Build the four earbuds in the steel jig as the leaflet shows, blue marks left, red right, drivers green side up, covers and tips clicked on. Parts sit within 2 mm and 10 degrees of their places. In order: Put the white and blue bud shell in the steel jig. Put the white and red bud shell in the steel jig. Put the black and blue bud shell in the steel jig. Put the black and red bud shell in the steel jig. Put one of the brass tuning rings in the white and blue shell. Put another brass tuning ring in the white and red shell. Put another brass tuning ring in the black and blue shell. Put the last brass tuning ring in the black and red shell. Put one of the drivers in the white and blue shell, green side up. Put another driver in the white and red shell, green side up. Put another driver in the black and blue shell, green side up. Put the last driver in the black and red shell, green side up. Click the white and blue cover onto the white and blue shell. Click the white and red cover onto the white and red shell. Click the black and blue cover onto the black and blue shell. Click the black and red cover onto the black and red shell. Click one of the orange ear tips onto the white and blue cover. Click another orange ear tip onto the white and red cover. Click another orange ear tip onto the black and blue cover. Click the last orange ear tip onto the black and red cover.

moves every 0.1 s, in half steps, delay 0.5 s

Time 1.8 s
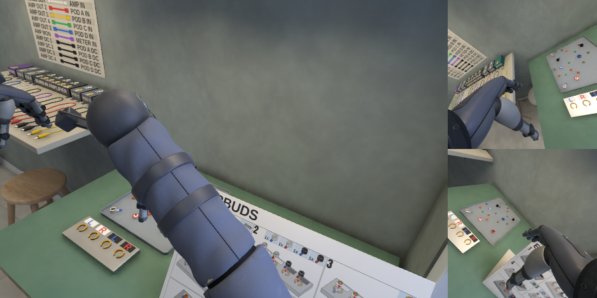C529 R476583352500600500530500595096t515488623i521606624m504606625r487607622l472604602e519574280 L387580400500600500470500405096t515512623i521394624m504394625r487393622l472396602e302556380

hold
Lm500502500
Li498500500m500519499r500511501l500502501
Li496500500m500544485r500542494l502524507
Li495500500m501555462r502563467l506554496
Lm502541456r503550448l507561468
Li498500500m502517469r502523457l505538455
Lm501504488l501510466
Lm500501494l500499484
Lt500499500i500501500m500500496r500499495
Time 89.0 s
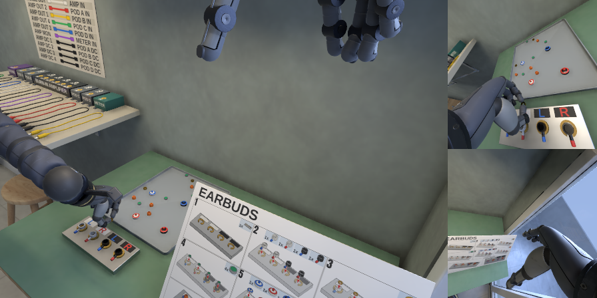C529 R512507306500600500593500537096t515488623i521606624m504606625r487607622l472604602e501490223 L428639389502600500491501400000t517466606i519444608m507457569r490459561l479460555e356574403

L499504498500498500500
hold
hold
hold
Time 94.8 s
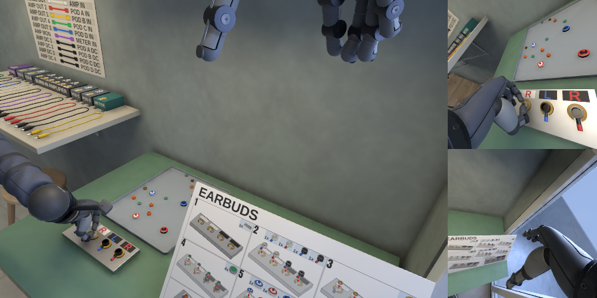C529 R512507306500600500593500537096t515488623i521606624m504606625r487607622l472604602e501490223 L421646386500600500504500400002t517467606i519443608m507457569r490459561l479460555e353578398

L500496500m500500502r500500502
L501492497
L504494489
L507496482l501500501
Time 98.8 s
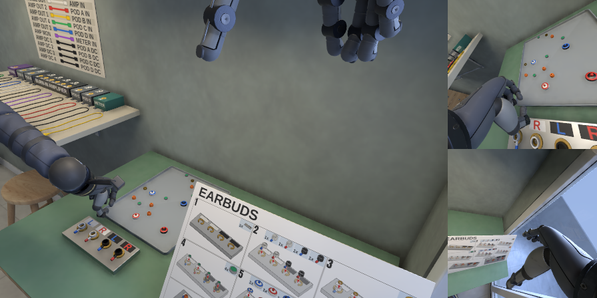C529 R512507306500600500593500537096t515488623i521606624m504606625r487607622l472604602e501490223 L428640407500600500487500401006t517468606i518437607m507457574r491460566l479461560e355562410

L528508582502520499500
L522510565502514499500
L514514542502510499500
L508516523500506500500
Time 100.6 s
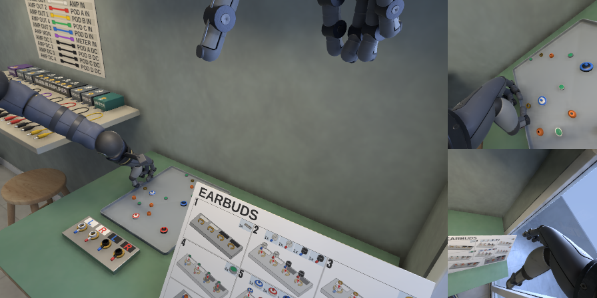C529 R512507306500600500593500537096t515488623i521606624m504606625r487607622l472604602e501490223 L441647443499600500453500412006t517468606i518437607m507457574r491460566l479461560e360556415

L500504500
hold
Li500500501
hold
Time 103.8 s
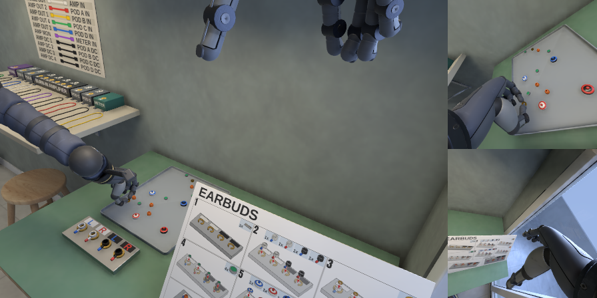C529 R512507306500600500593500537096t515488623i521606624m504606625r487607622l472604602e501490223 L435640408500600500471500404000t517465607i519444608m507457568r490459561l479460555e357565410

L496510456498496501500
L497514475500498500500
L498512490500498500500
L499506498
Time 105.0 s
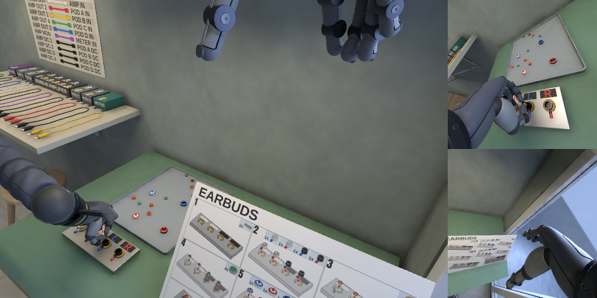C529 R512507306500600500593500537096t515488623i521606624m504606625r487607622l472604602e501490223 L431642379500600500486500401000t517465607i519444608m507457568r490459561l479460555e359584396

L498512501
L497514499
L499510498
L500506500
L500504500
L500504500
L500504500
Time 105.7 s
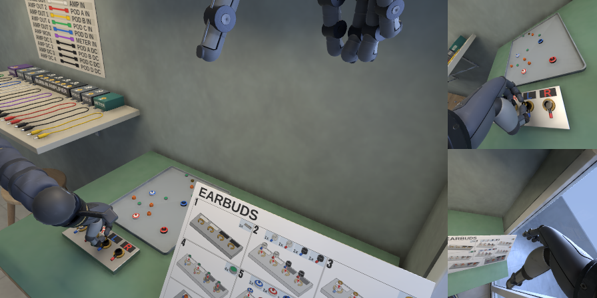C529 R512507306500600500593500537096t515488623i521606624m504606625r487607622l472604602e501490223 L431643379500600500486500401000t517465607i519444608m507457568r490459561l479460555e359584395

L500504500
L500504500
L500504500
hold
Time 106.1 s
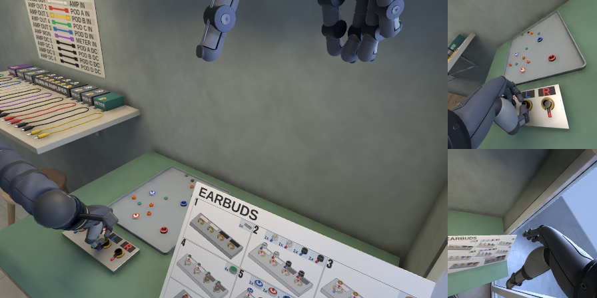C529 R512507306500600500593500537096t515488623i521606624m504606625r487607622l472604602e501490223 L431645379500600500486500401000t517465607i519444608m507457568r490459561l479460555e359584395

hold
hold
hold
L500500500t500499499i500501500
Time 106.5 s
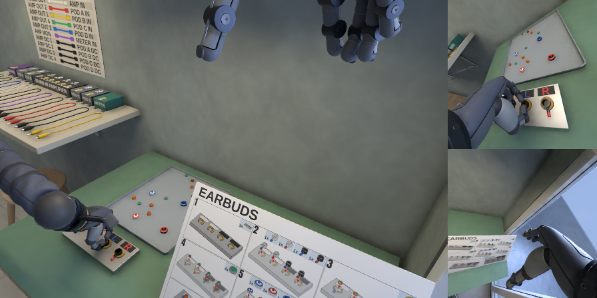C529 R512507306500600500593500537096t515488623i521606624m504606625r487607622l472604602e501490223 L431646379500600500486500401000t517465607i519444608m507457568r490459561l479460555e359585395

L500498500t500499500i500501500
Lt500502500i500498500
Lt500504501i500497500
Lt500504500i499495500m500500501r500500501
Lt500501500i499496500m500500503r500500502l500500502
Lm500500504l500501502
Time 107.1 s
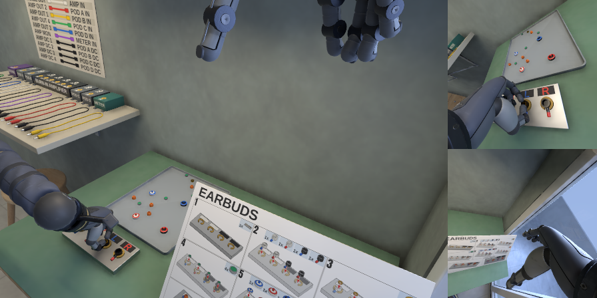C529 R512507306500600500593500537096t515488623i521606624m504606625r487607622l472604602e501490223 L431646379500600500486500401000t517465606i519444608m507457568r490459561l479460555e359585395

Lm500501503r500500502l500501503
L500496500m499500502r500500502l500500502
L501484502m499500502
L503472507501504502500r500500502l501500501
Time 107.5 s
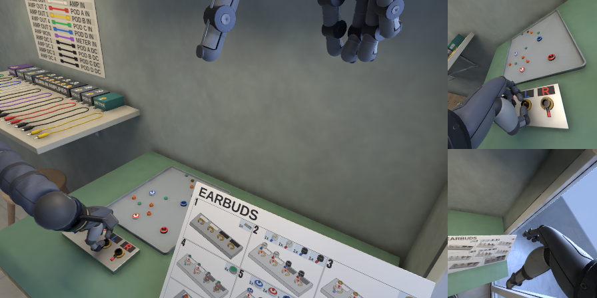C529 R512507306500600500593500537096t515488623i521606624m504606625r487607622l472604602e501490223 L431646379500600500486500401006t517469607i518440608m507457569r490459561l479460555e359585395

L518472525501514508500m500499501
L532478547503524516500r500501501
L546488569505536520500
L556496582507546521500e535458550
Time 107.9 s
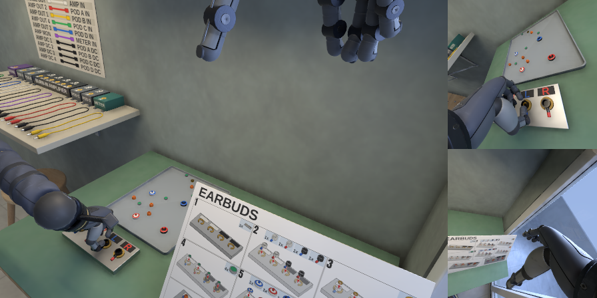C529 R512507306500600500593500537096t515488623i521606624m504606625r487607622l472604602e501490223 L431645379500600500486500401005t517468607i518438608m506457573r490459564l478461559e359584395

L559502588507554516500e527448551
L555502585508560512500
L551502580504562505500
L548502577502562499500
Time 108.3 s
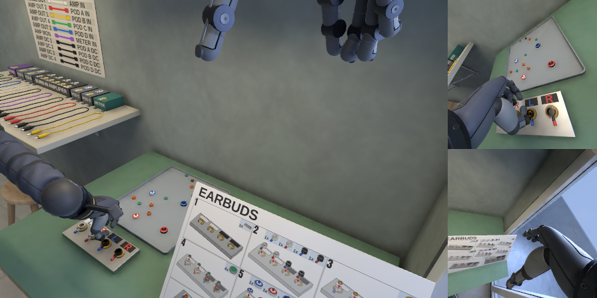C529 R512506306500600500593500537096t515488623i521606624m504606625r487607622l472604602e501490223 L434640385494600502477500403006t517468607i518438608m506457574r491459566l479461559e362582399

L545504576499562498500
L544504574499564498500
L547504575499564498500
L546504574499562498500
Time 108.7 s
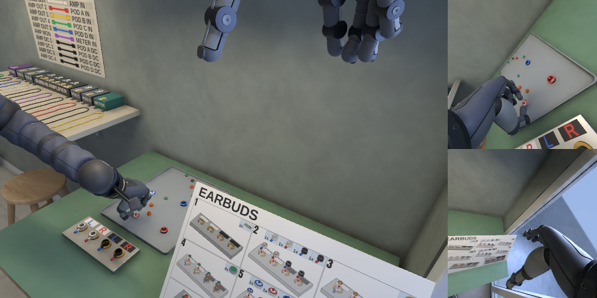C529 R513507306500600500593500537096t515488623i521606624m504606625r487607622l472604602e501490223 L448640405483598513437500422006t517468607i518438608m506456574r491460566l479461559e368569411

L539502563499552498500
L531502554499540498500e533476516
L528502547499536498500
L528500547499534498500
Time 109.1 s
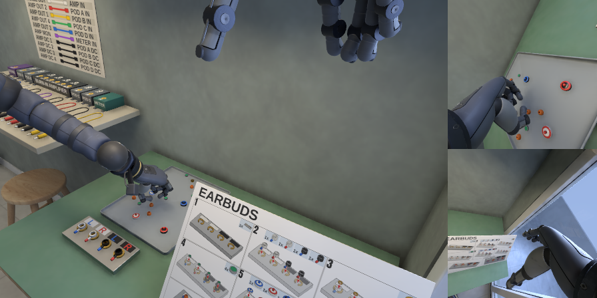C529 R512507306500600500593500537096t515488623i521606624m504606625r487607622l472604602e501490223 L458641422491598519409499459006t517468607i518438608m506456574r491460566l479461559e368558417

L527502545500530500500
L528502547500528500500
L529502544500528500500
L531502545499528498500
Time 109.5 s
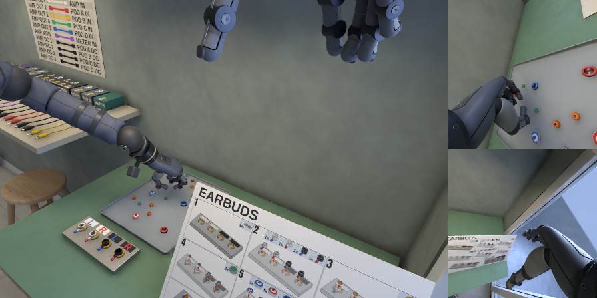C529 R512507306500600500593500537096t515488623i521606624m504606625r487607622l472604602e501490223 L466642435498598521400499494006t517468607i518438608m506456574r491460566l479461559e375553420

L534506551500528500500
L530510548502526499500
L521514532502518499500
L509514516502510499500
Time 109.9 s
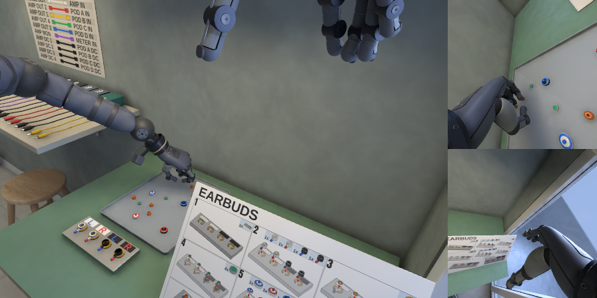C529 R512507306500600500593500537096t515488623i521606624m504606625r487607622l472604602e501490223 L472642446502598520401499516006t517468607i518438608m506456574r491460566l479461559e384555420

L502510505
L499504503500502500500
hold
hold
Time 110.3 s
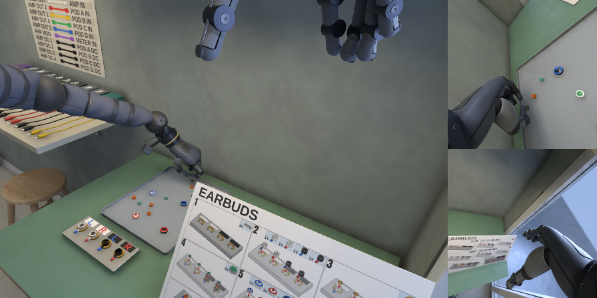C529 R512507306500600500593500537096t515488623i521606624m504606625r487607622l472604602e501490223 L478643455507598519405500532006t517468607i518438608m506456574r491460566l479461559e394562417

hold
hold
hold
hold
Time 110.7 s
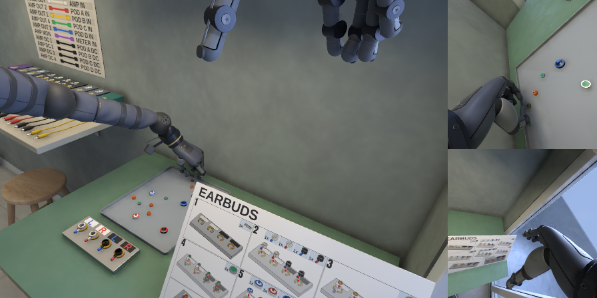C529 R512507306500600500593500537096t515488623i521606624m504606625r487607622l472604602e501490223 L480646457508598519407500537006t517468607i518438608m506456574r491460566l479461559e399565415

hold
L500510500500504500500
L500522500500506500500
L501524502500504500500
L502520504
L502516504
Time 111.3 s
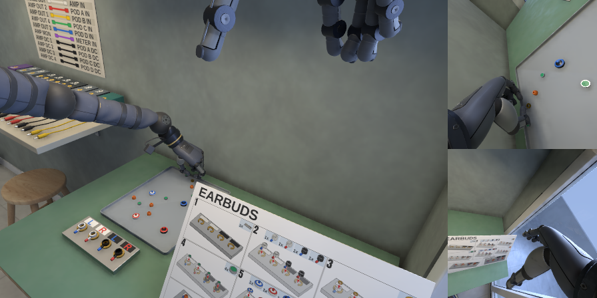C529 R512507306500600500593500537096t515488623i521606624m504606625r487607622l472604602e501490223 L480646457508598519407500537006t517468607i518438608m506456574r491460566l479461559e399565415

L501512502
L500506500
L500504500
hold
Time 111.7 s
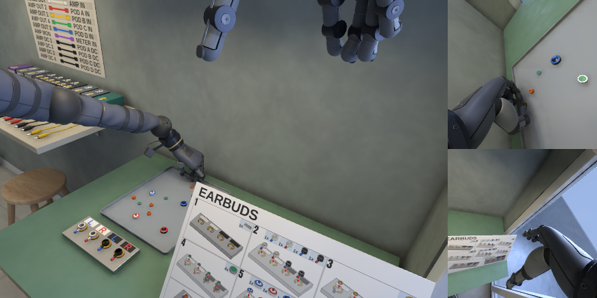C529 R512507306500600500593500537096t515488623i521606624m504606625r487607622l472604602e501490223 L480650457508598519408500540006t517468607i518438608m506456574r491460566l479461559e404568412

hold
hold
L500500500t500495500i500504501
L498496501
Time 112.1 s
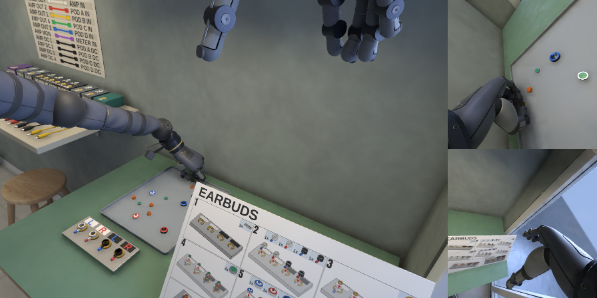C529 R512507306500600500593500537096t515488623i521606624m504606625r487607622l472604602e501490223 L480652457508598519408500540006t517468607i518438608m506456574r491460566l479461559e406569411

Li500505500
Li501506500
Lt500503499i500501499
Lt501501498i501502498m500500499r500500499l500500499
Li500501498m500500497r500500497l500500498
Lt500498499i500503499l500500497
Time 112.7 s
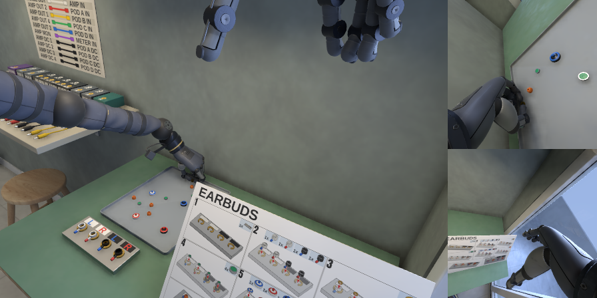C529 R512507306500600500593500537096t515488623i521606624m504606625r487607622l472604602e501490223 L480651458508598519408500540000t517464607i518441608m506456574r491460566l479461559e406568412

Lt500498500m500500497r500500497
Lm500500497r499499498l500499498
L500498500
L500486500r500499499
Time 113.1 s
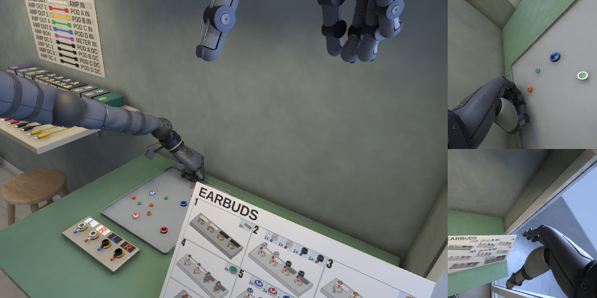C529 R512507306500600500593500537096t515488623i521606624m504606625r487607622l472604602e501490223 L480651458508598519408500540001t518465606i519443607m506456573r491460565l479461559e406568412

L498472496t500497499
L493458484500498500500
L485452467500494500500
L473462440500490500500
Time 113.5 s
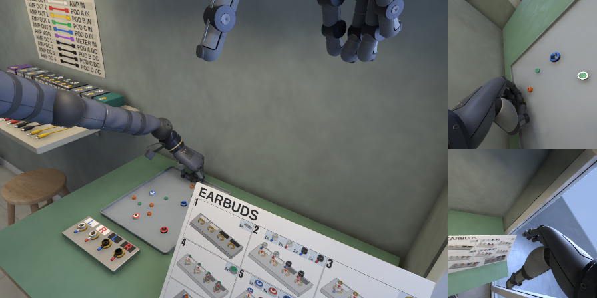C529 R512507306500600500593500537096t515488623i521606624m504606625r487607622l472604602e501490223 L480651458508598519408500540001t518466606i519444608m506456569r490459562l479460556e405568412

L464478415500486500500
L459490404500484500500
L462496405497484499500
L464498411497484499500
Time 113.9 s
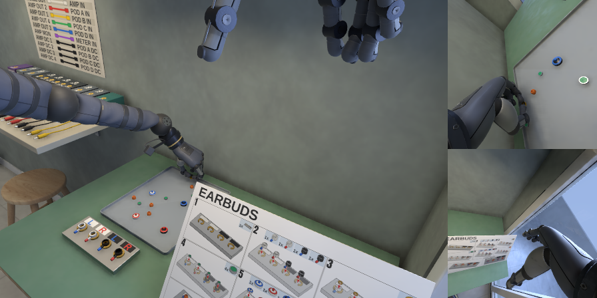C529 R513507306500600500593500537096t515488623i521606624m504606625r487607622l472604602e501490223 L479646456508598519408500539001t518466606i519444608m506456568r490459561l479460555e399565415

L468498418497484499500
L468498418498484501500
L466498414498482501500
L463498412500480500500
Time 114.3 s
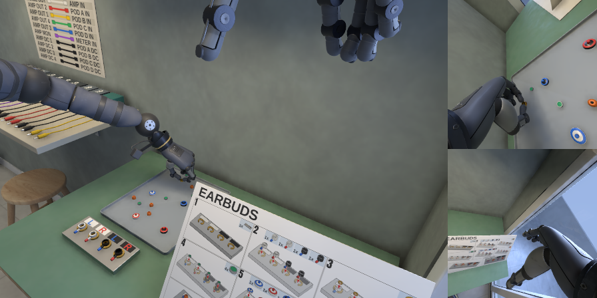C529 R512507306500600500593500537096t515488623i521606624m504606625r487607622l472604602e501490223 L471640438505598521404499529000t518466606i519444608m506456568r490459561l479460555e378553421

L461498408500480500500
L460498406500480500500
L460498406500480500500
L460498406500482500500
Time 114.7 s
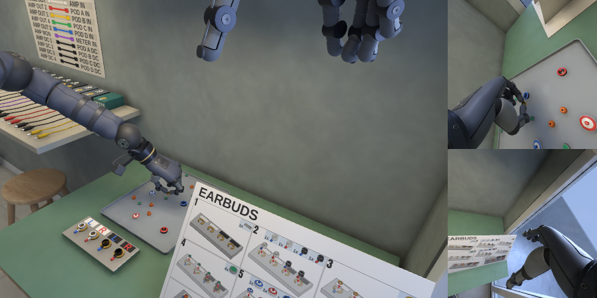C529 R512507306500600500593500537096t515488623i521606624m504606625r487607622l472604602e501490223 L464640420503598521402499518000t518466606i519444608m506456568r490459561l479460555e370550420

L460498406500482500500
L462498410500484500500
L467502421500488500500
L472506438500492500500
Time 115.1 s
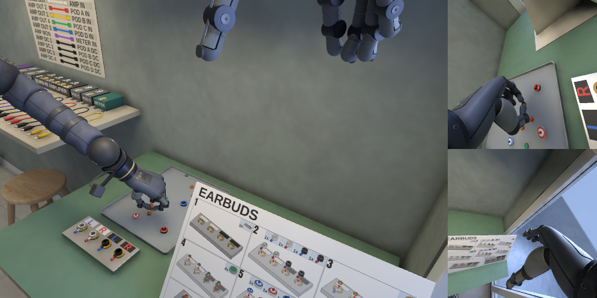C529 R512507306500600500593500537096t515488623i521606624m504606625r487607622l472604602e501490223 L455640400500598521400500503000t518466606i519444608m506456568r490459561l479460555e364554417

L482512460
L490514478501498502500
L497512493
L499506498
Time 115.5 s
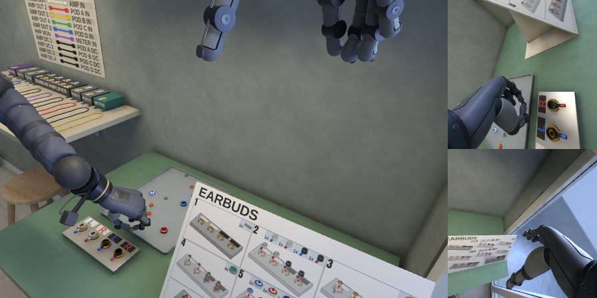C529 R512507306500600500593500537096t515488623i521606624m504606625r487607622l472604602e501490223 L447639383498598521400500492000t518466606i519444608m506456568r490459561l479460555e362561414

hold
hold
hold
L500500500
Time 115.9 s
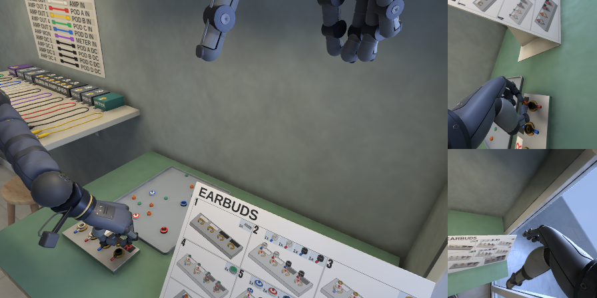C529 R512507306500600500593500537096t515488623i521606624m504606625r487607622l472604602e501490223 L443641373497598521401500487000t518466606i519444608m506456568r490459561l479460555e361568409

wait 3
L500508500500498504500
L500514500500498509500
L502514499
L500510500
L500508500
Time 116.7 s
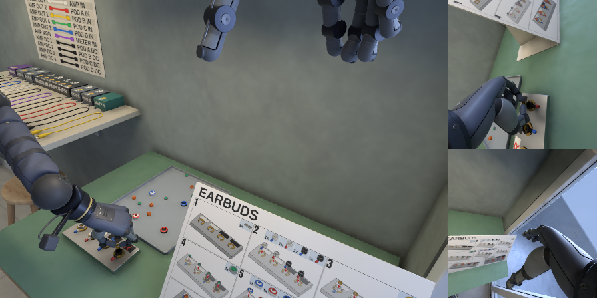C529 R512507306500600500593500537096t515488623i521606624m504606625r487607622l472604602e501490223 L443642373497598521401500487000t518466606i519444608m506456568r490459561l479460555e361568409

hold
L499504498
hold
L500504500501500502500
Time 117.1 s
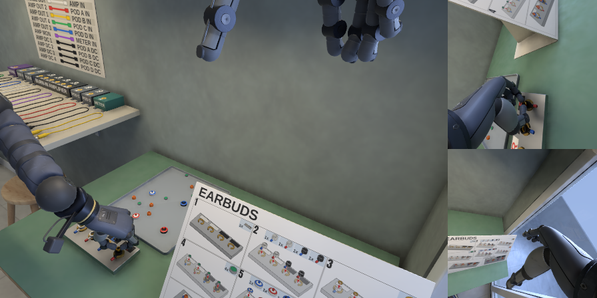C529 R513507306500600500593500537096t515488623i521606624m504606625r487607622l472604602e501490223 L443644373493598521401496487000t518466606i519444608m506456568r490459561l479460555e362570409

L500504500
L500504500
hold
hold
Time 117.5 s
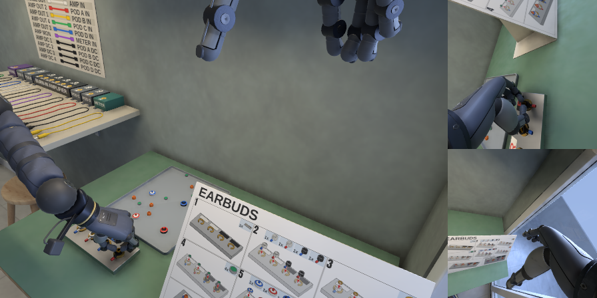C529 R512507306500600500593500537096t515488623i521606624m504606625r487607622l472604602e501490223 L443645373493598521401496487001t518466606i519444608m506456568r490459561l479460555e362571408

hold
hold
L498500501
L498496501
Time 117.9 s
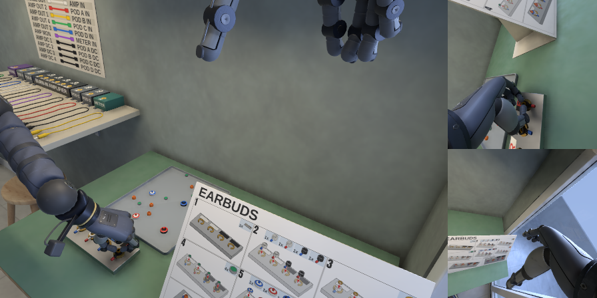C529 R512507306500600500593500537096t515488623i521606624m504606625r487607622l472604602e501490223 L443646373493597521401495487001t518466607i519444607m506456568r490459561l479460555e362571408

hold
L499498498
L499500498
L499502498
L500504500
L500504500
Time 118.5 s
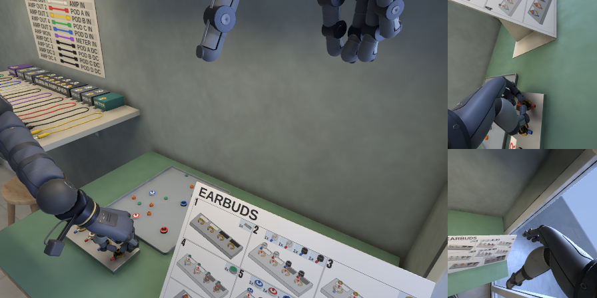C529 R512507306500600500593500537096t515488623i521606624m504606625r487607622l472604602e501490223 L443645373492597521401495487001t518466607i519444608m506456568r490459561l479460555e362571408

hold
hold
hold
hold
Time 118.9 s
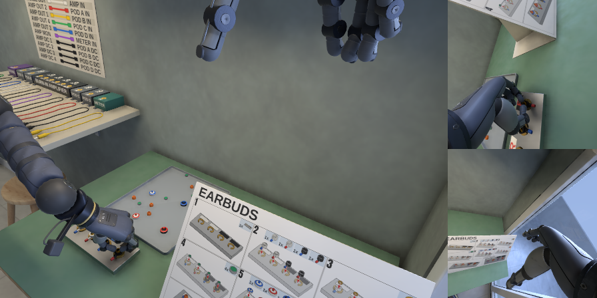C529 R512507306500600500593500537096t515488623i521606624m504606625r487607622l472604602e501490223 L443645373492597521401495487001t518466607i519444608m506456568r490459561l479460555e362571408

hold
L500500500t500498499i500501500
L500498500t501500500i500501500
Lt500502500i500498500
Lt500503500i500497500
Li499495500m500500501r500500501l500500501
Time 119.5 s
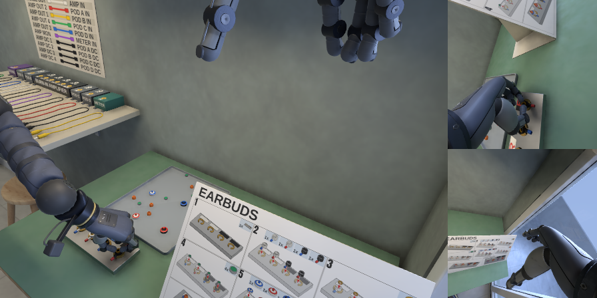C529 R512507306500600500593500537096t515488623i521606624m504606625r487607622l472604602e501490223 L443646373493598521401495487001t518466607i519444607m506456568r490459561l479460555e362571408

Li499496500m500500502r500500502l500500502
Ll500501503
Lm500500502r500500502
L500498500i500499500m500500502r500500502
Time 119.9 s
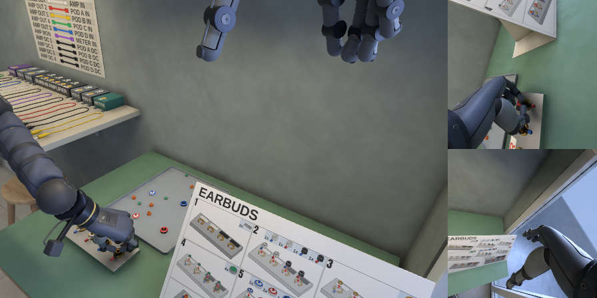C529 R512507306500600500593500537096t515488623i521606624m504606625r487607622l472604602e501490223 L443646373492597521401495487003t518467607i519442607m506456568r490459561l479460555e362571408

L499484503m500500502l501500501
L498472510497496499500m500500502r500500502
L498472536491484495500m500500502r500501501
L498482564486470493500m500500502
L496492589483454490500
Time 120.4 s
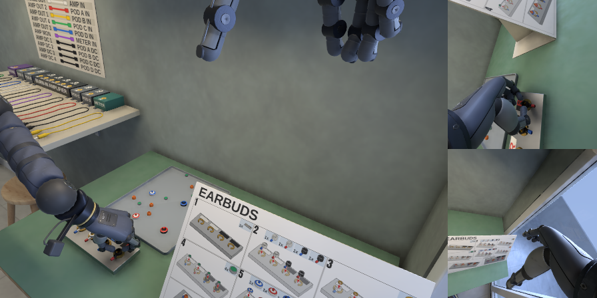C529 R512507306500600500593500537096t515488623i521606624m504606625r487607622l472604602e501490223 L443645373492597521401495487006t518469607i518438608m506456571r490459564l478461558e362571408

L496500603481442487500
L496504603484436488500
L496506598489436490500
L496508598495436494500
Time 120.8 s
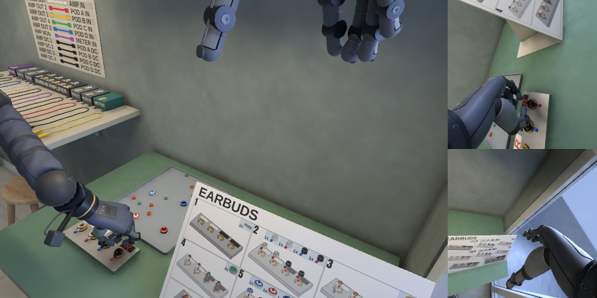C529 R512507306500600500593500537096t515488623i521606624m504606625r487607622l472604602e501490223 L443641376493598518402496482007t518469607i518438608m506457573r491459566l479461559e361567410

L495508596499436498500
L497508587502446499500
L498510573502460499500
L499514551500474500500
